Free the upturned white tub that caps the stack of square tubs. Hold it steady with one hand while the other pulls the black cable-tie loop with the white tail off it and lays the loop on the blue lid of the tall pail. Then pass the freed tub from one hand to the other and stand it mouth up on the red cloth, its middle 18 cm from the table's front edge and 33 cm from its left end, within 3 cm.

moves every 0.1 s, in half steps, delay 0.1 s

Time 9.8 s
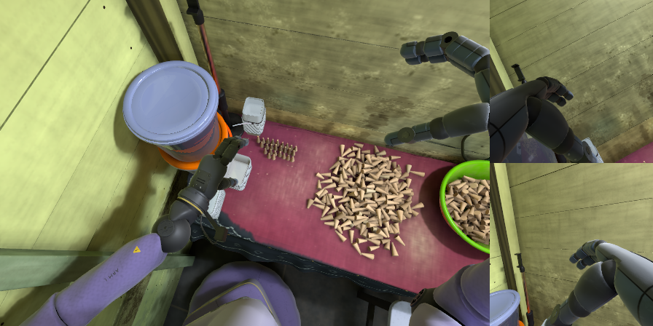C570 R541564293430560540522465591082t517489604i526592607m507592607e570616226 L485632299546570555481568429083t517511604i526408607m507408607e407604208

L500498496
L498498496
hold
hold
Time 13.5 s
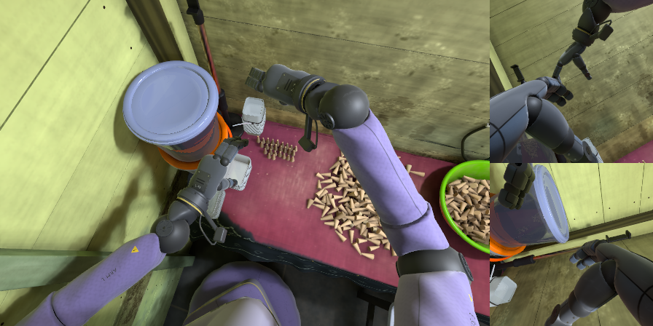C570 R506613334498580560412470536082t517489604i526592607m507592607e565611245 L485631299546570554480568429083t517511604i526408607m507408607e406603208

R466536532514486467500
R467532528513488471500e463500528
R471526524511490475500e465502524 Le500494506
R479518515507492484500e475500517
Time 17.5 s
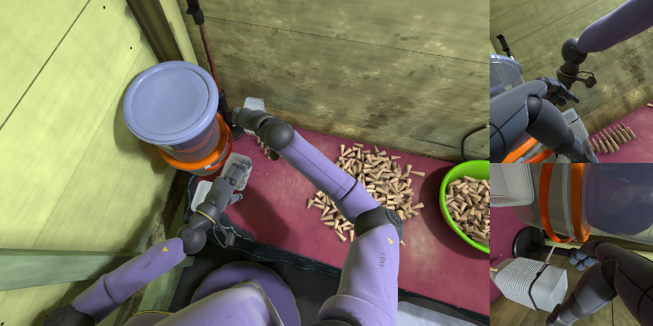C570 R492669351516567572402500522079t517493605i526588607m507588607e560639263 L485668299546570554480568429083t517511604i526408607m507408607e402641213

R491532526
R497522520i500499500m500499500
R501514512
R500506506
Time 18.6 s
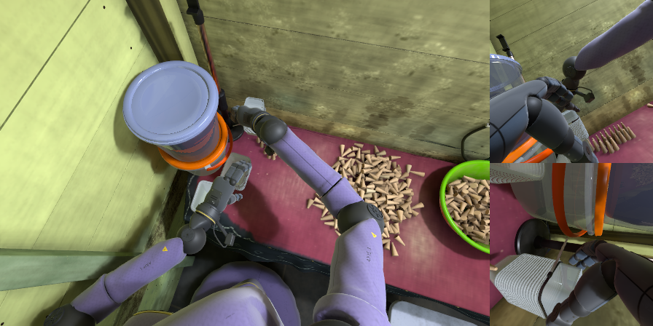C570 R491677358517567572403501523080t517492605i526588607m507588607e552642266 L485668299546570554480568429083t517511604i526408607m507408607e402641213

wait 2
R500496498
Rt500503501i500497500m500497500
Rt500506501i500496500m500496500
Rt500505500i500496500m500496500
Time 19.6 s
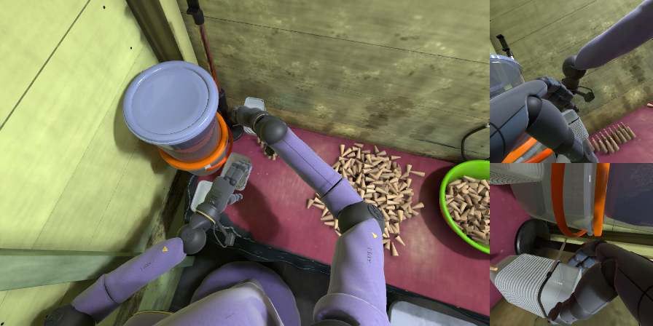C570 R491677358518567572403501523068t517498606i526582607m507582607e553642266 L485668299546570554480568429083t517511604i526408607m507408607e402641213

Rt500504500i500495500m500495500
Rt500503500i500495500m500495500
Rt500499500i500501500m500495500
Rm500495500
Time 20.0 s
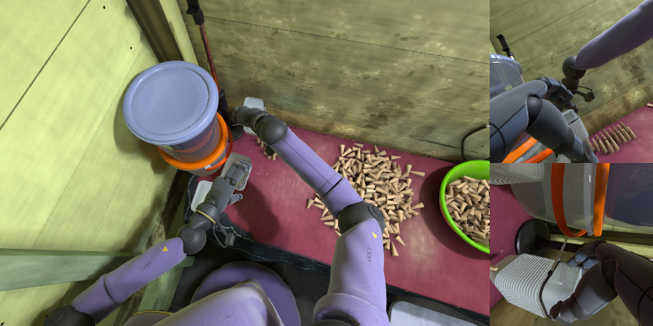C570 R491677358518567572403501523060t517502606i526578607m507578607e553642266 L485668299546570554480568429083t517511604i526408607m507408607e402641213

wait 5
Ri500500499m500500499
Rt500504501i500497500m500499500
Rt500506501i500496500m500498500
Rt500506500
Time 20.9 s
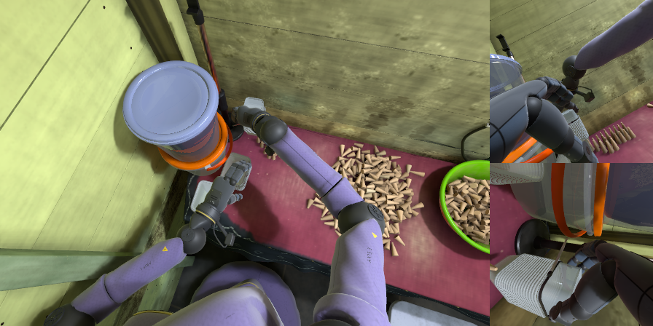C570 R491677358517567572403501523061t517501606i526577606m507577606e553642266 L485668299546570554480568429083t517511604i526408607m507408607e402641213

hold
Rt500504500i500496500
Rt500505500i500495500m500497500
hold
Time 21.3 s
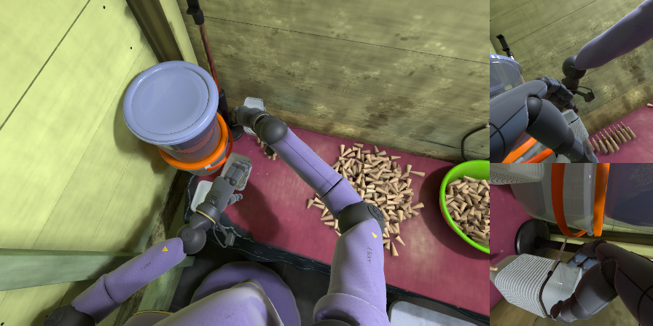C570 R491677358517567572403501523058t517502606i526576607m507576607e553642266 L485668299546570554480568429083t517511604i526408607m507408607e402641213

R500492496
R502486496
R510478491502502502500
R519470483
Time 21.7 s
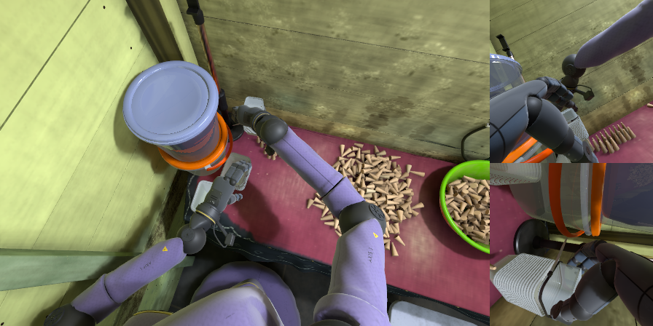C570 R491675358517567572403500523057t516503606i526575607m507575607e553641266 L485668299546570554480568429083t517511604i526408607m507408607e402641213

R530470470
R540470462500496500500
R542478456500490500500
R540486456500484500500
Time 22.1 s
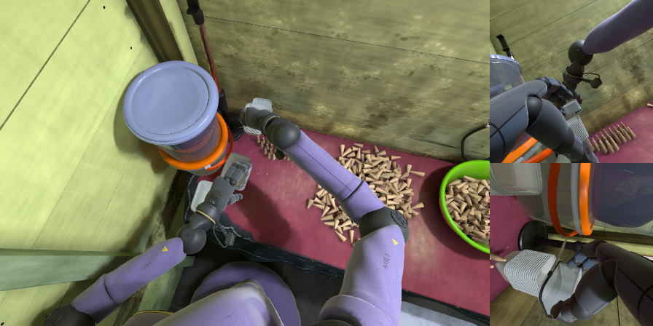C570 R498669351516567573402500522057t516503606i526575607m507575607e562638262 L485668299546570554480568429083t517511604i526408607m507408607e402641213

R528496456500476500500
R518502461500470500500
R510504465500468500500
R510504469500470500500e526450505
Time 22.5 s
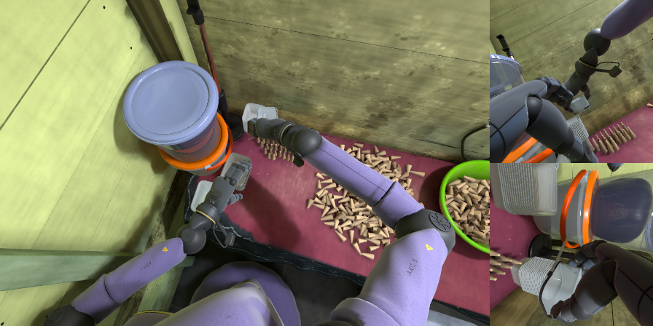C570 R504670343502567574400500503057t516503606i526575607m507575607e575627259 L485668299546570554480568429083t517511604i526408607m507408607e402641213

R511504471500470500500e518464501
R509506472500472500500t502505501e512480497
R509504472500472500500e507500490
R508506468500470500500e505520482
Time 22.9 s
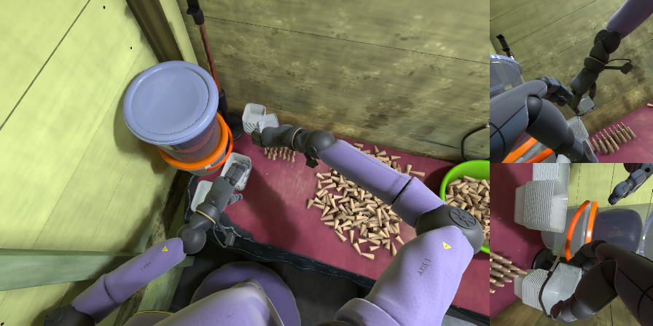C570 R505672337486567573402500482057t517503606i526575607m507575607e580618259 L485668299546570554480568429083t517511604i526408607m507408607e401641213

R508506466500466500500e501528480
R510508465500464500500
R510506465500462500500t500506500
R510506463500462500500
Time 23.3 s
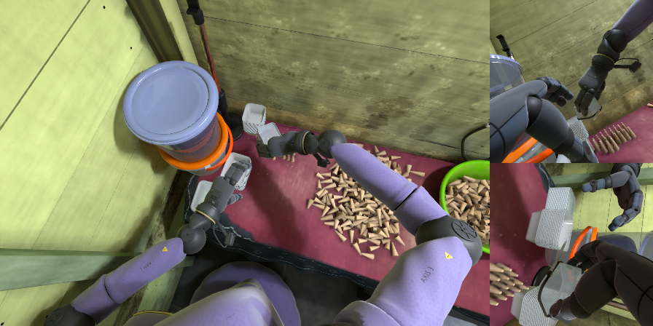C570 R507674330468567567409499458057t518503606i526575607m507575607e581622255 L485668299546570554480568429083t517511604i526408607m507408607e402641213

R508506466500464500500
R508508464500464500500
R504510460500464500500
R495516448500464500500
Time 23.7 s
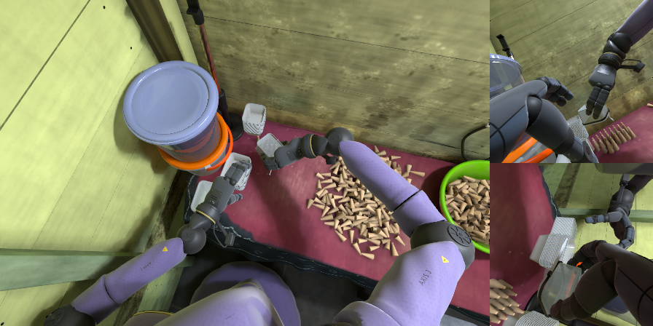C570 R508676322451567556425499434056t517503606i526575607m507575607e580625253 L485668299546570554480568429083t517511604i526408607m507408607e402641213

R487524439500464498500
R478530425500464498500
R472534417500464500500e496514496
R467538412500464500500
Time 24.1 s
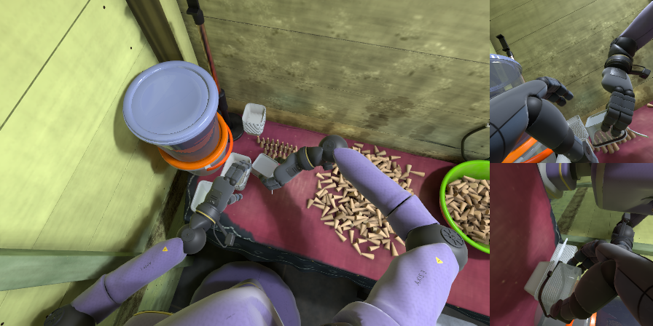C570 R505682308438567541445500416056t517503606i526575607m507575607e579628252 L485668299546570554480568429083t517511604i526408607m507408607e402641213

R467538414500464500500
R465538414500464500500
R465538412500464500500
R470538419500466500500t499505500i500495500m500497500
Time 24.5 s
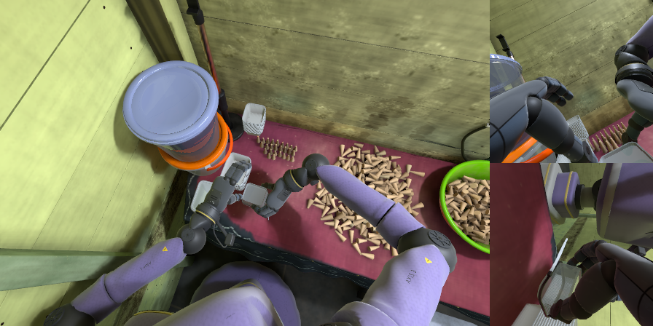C570 R497691289429566522470500405056t517503606i526575607m507575607e577633251 L485668299546570554480568429083t517511604i526408607m507408607e401641213

R472540431500472500500
R479540451500480500500
R488538467500488500500
R495530482500494498500
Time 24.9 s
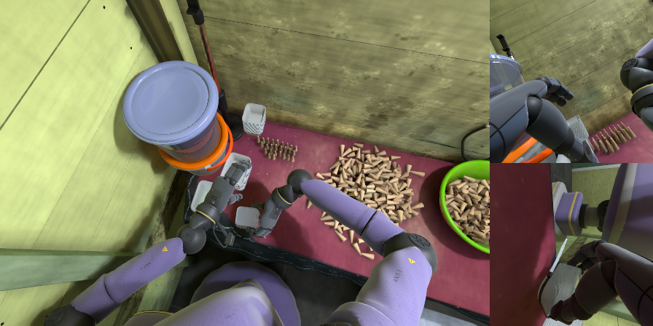C570 R492700276426566509488500401056t516503606i526575607m507575607e573640249 L485668299546570554480568429083t517511604i526408607m507408607e401641213

R498522492
R500512498
R500504498500500500500
R500500498
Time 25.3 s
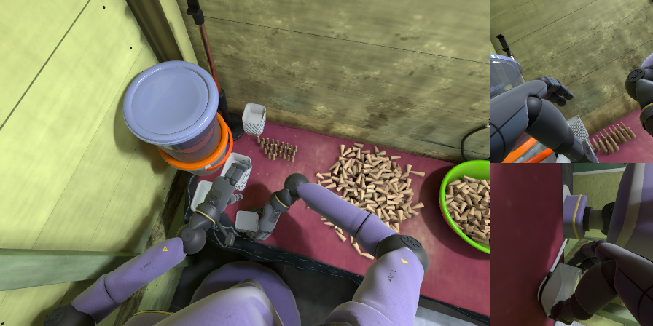C570 R492705275426567508490500401056t516503606i526574607m507574607e571643248 L485668299546570554480568429083t517511604i526408607m507408607e401641213

hold
Rt502506500i500497499m500499499
hold
Ri500497500
Rt500502500i500498500m500499500
Rt500499500i500500501m500500501
Rt500497500i500502500m500502500
Rt500495500i500504500m500504500
Rt500491500i500511500m500510500
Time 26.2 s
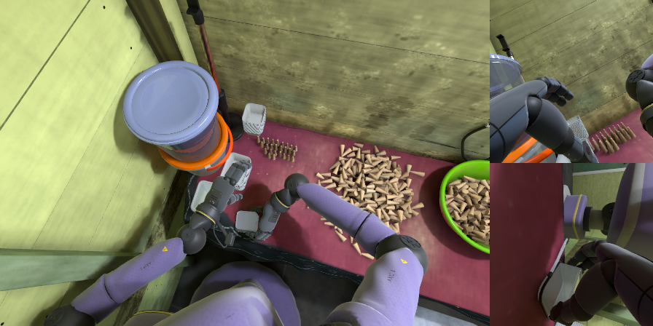C570 R492705275426567507490500401059t516501605i526576607m507576607e570643248 L485668299546570554480568429083t517511604i526408607m507408607e402641213

Rt500493500
Rt500497500i500507500
hold
Rt501501500
hold
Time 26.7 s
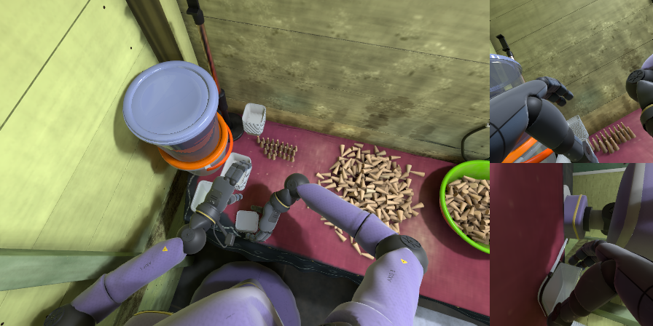C570 R492705275426567507490500401076t516494606i526586607m507586607e570643248 L485668299546570554480568429083t517511604i526408607m507408607e401641213

R500496498
R502492498
R506484498
R508474498
R514464497e520472507
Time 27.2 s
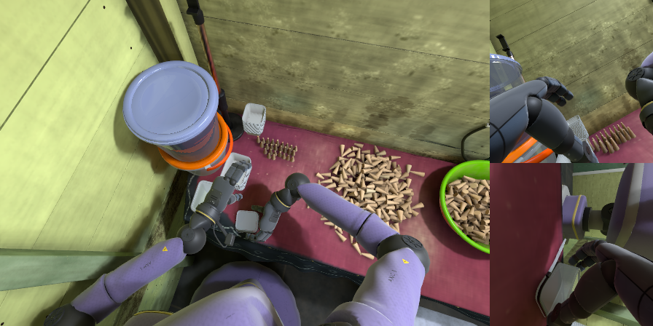C570 R492704275426567507490500401076t517494605i526586607m507586607e571642248 L485668299546570554480568429083t517511604i526408607m507408607e401641213

R518456497
R520454497
R518458497
R514466497
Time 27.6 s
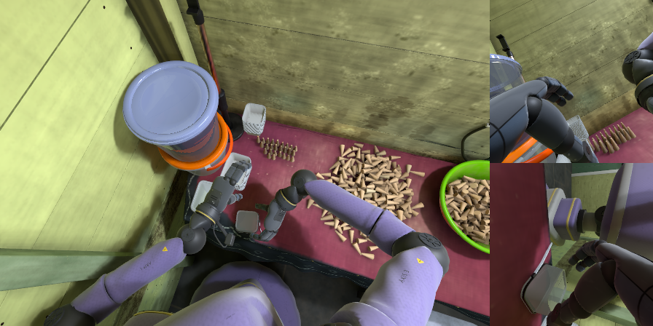C570 R496695275426567508490500401076t517494605i526586607m507586607e577635249 L485668299546570554480568429083t517511604i526408607m507408607e402641213

R508476498
R502488496500498500500
R500494498
hold
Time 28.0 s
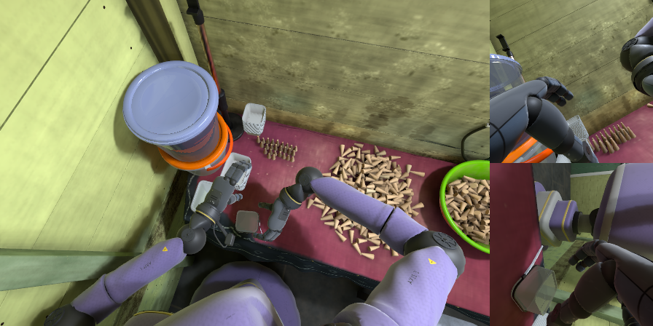C570 R498691274426567507490500400076t517494605i526586607m507586607e579631249 L485668299546570554480568429083t517511604i526408607m507408607e402641213

hold
R500498496500502498500t500509500i500492500m500492500 L500498496
R500498496498506496500t500513500i500489500m500489500 L500500494
R500498494496510494500i500489500m500489500 L500504492
R500496494496512492500t500511500i500489500m500489500 L499508490
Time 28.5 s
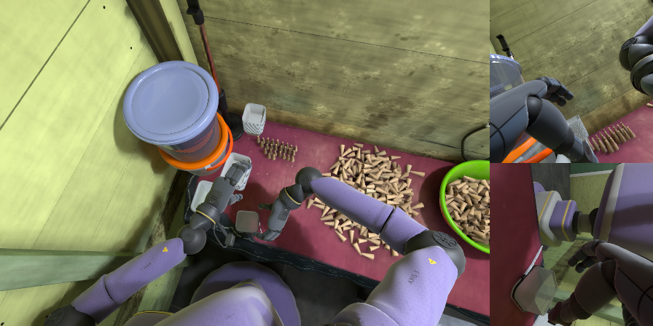C570 R498691274427568508489499401063t517501606i526580607m507580607e580631249 L485668298546570554480568429083t517511604i526408607m507408607e402641213

R500496492491518488500t500512500i500488500m500488500 L499510488498498498500
R499496490489522485500t500513500i500488500m500488500 L499512486
R499496488489524483500t500501500i500499500m500499500 L499516484500498498500
R497496488487526481500t500504499i500497499m500499499 L499518484500498498500
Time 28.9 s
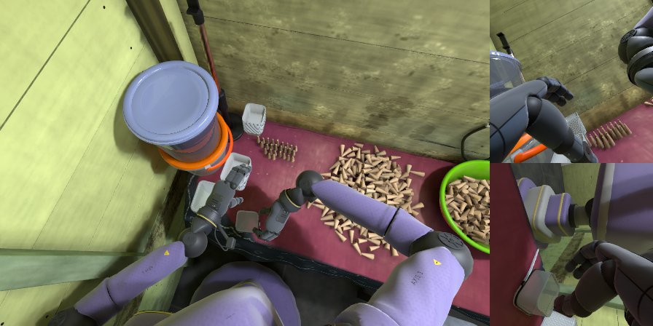C570 R498691273434575512476494403036t517515606i526566607m507566607e581629249 L485671297546571554481567428083t517511604i526408607m507408607e402644211

R497496486485528481500t500502500i500496500m500496500 L499518482498498498500
R497496488487528481500 L499518482
R497498488487528481500t500500501i500498500m500498500 L499518482498498498500
R499498488487528481500t500504499i500497499m500499499 L499518484
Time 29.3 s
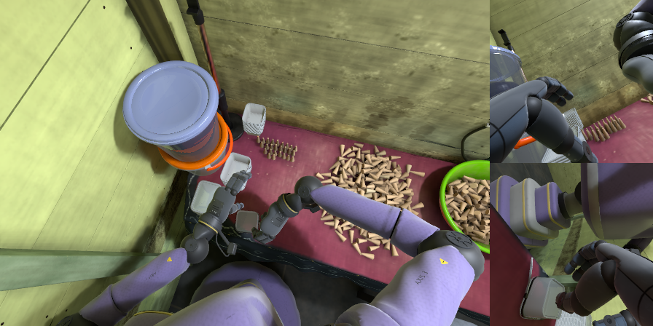C570 R498691271449585516455490411029t517518606i526562607m507562607e583625249 L485675293546571554483567427083t517511604i526408607m507408607e402648207

R499496488485528481500t500500499i500499500m500499500 L501518484
R497496488485528481500t500504499i500496499m500497499 L499518484500498498500
R497496490487528481500t500504499i500496499 L499518482498498498500e503510488
R497496490487528481500 L499518482498498498500e501508490
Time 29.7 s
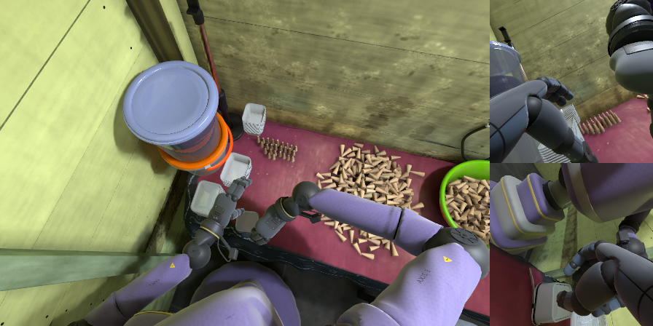C570 R498691269465593515436488424025t517520605i526561606m507561606e584622250 L485680290546571554485566427083t517511604i526408607m507408607e404651204

R497498488487528481500t500499501i500501501m500501501 L501518482
R497500490487528481500i500502501m500502501 L499518484498498498500
R497502490487528483500 L499516486
R499506488487526483500 L499514486
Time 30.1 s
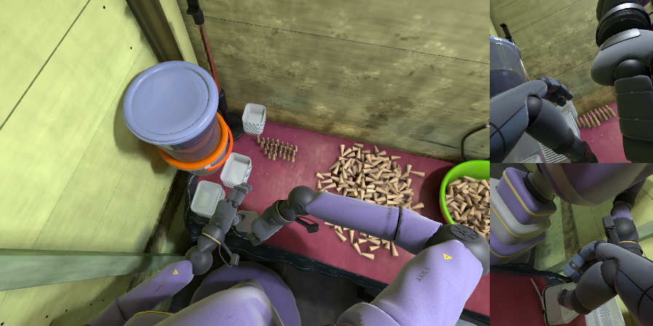C570 R498691267482598511421492440023t517521605i526560606m507560606e584621251 L485685287546571553486565425083t517511604i526408607m507408607e404653201

R499514486487522485500 L499512488500498498500
R499522488489518487500 L499508490
R499528488493516490500 L500504492
R501530488496512492500 L500502494
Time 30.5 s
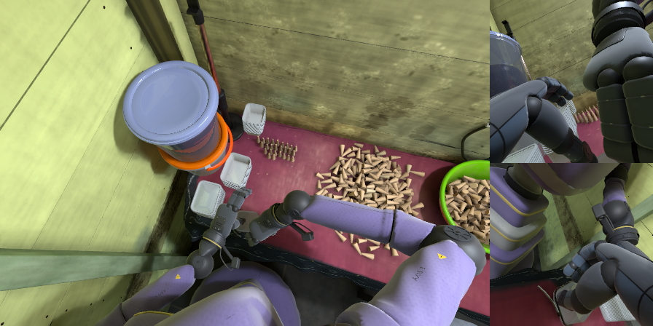C570 R499695265495600504411497455025t517520606i526560607m507560607e582624251 L485688285546571553488565425083t517511604i526408607m507408607e405656198

R501528488496508494500
R501522490498506496500
R502516492498504496500
R500510496
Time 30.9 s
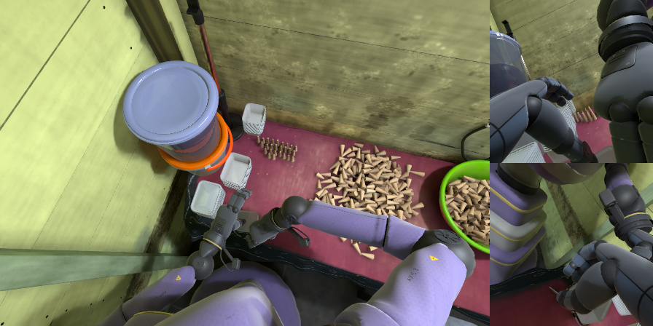C570 R499701263499600501408500461025t517520606i526560607m507560607e581628249 L485689284546571553488565425083t517511604i526408607m507408607e405656197

hold
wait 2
R500498498
R500500498
R498504498502500498500
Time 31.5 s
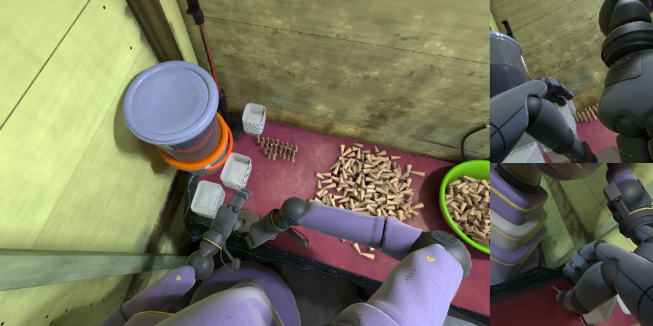C570 R499703262501600500408501462025t517520606i526560607m507560607e581629249 L485689284546571553488565425083t517511604i526408607m507408607e405656197

R498506496
R498508498
R500508498502500498500
R500508498
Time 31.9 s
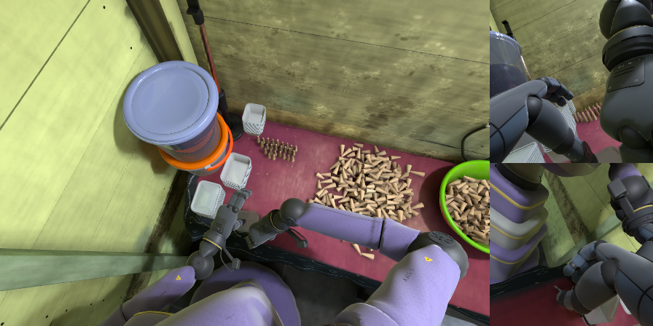C570 R499705262501600501408502462025t517520606i526560607m507560607e580631249 L485689284546571553488565425083t517511604i526408607m507408607e405656197

R498506496
R498506496
R500508498
R500508498
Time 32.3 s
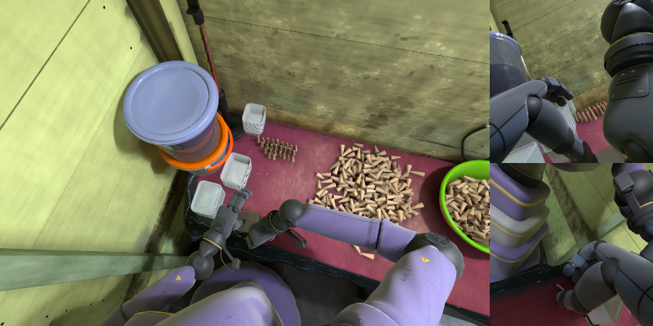C570 R499707262502600501408503462025t517520606i526560607m507560607e579632248 L485689284546571553488565425083t517511604i526408607m507408607e405656197

R500508498
R500508498
R500508498
R500496498
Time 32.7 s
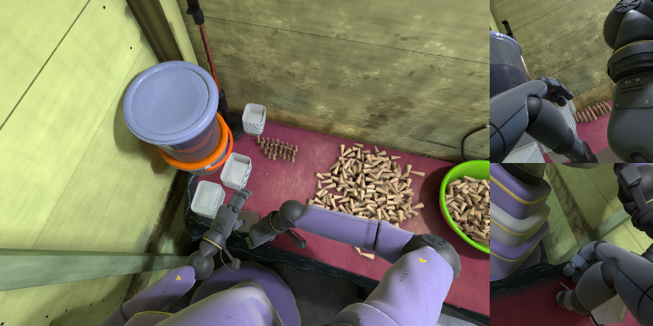C570 R499709262502600501408502462024t517520606i526560606m507560606e579633248 L485689284546571553488565425083t517511604i526408607m507408607e405656197

hold
hold
hold
hold
hold
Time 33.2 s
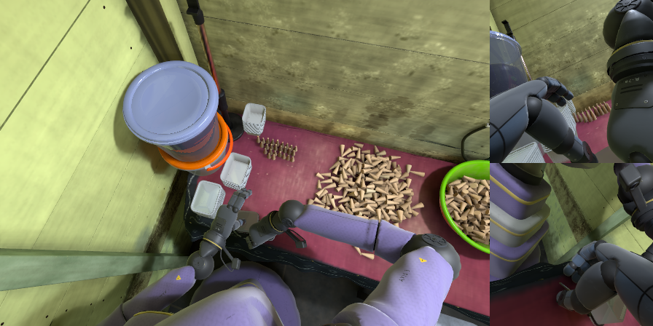C570 R499709262502600501408503462025t517520606i526560607m507560607e579633248 L485689284546571553488565425083t517511604i526408607m507408607e406656197

R500500498t500506500i500495500m500495500
hold
R500500498t500506500i500495500m500495500
Rt500505500i500495500m500495500
Rt500505500i500495500m500495500
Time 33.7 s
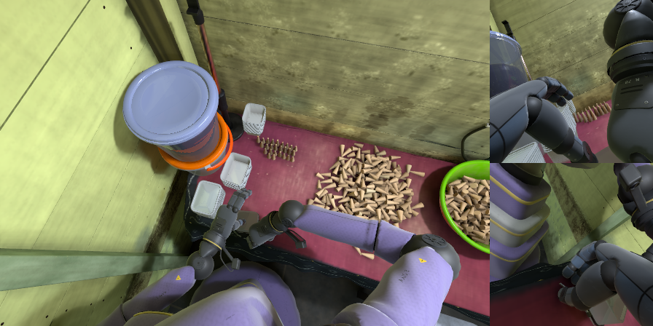C570 R498709262502600501408502462014t517526606i526556607m507556607e579633248 L485689284546571553488565425083t517511604i526408607m507408607e405656197

R502502498t500505500i500495500m500495500
Rt500505500i500495500m500495500
Rt500505500i500495500m500495500
Rt500506500i500495500m500495500
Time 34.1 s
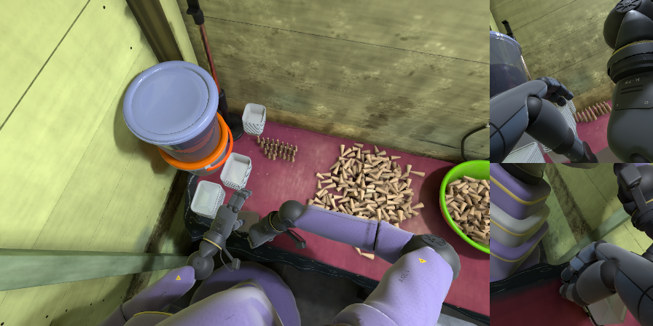C570 R498709262502600501408502462003t517531606i526550606m507550606e579633248 L485689284546571553488565425083t517511604i526408607m507408607e406656197

Ri500495500m500495500
R500502498t500504499i500499500m500499500
Rt500505498i500499499m500500499
Rt500507498i500497499m500498499
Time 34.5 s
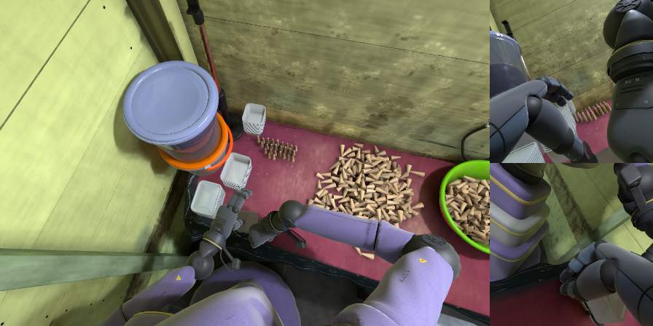C570 R499709262502600501408503462000t517533607i526547607m507547607e579633248 L485689284546571553488565425083t517511604i526408607m507408607e406656197

hold
hold
L498502498
L498508500
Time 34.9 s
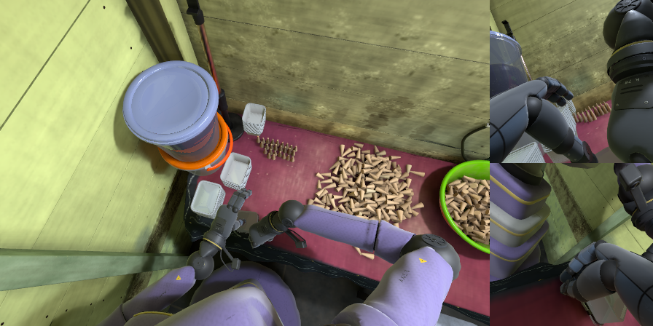C570 R499709262502600501408503462000t517533606i526546607m507546607e579633248 L485689284546571553488565425083t517511604i526408607m507408607e406656197

L498506500
hold
L498500498
L500502498
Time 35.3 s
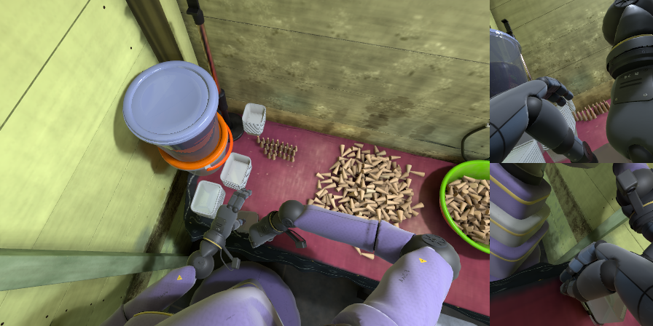C570 R499709262502600501408503462000t517533606i526546607m507546607e579633248 L485690285546571553488565425083t517511604i526408607m507408607e406656197

hold
L500498496
hold
hold
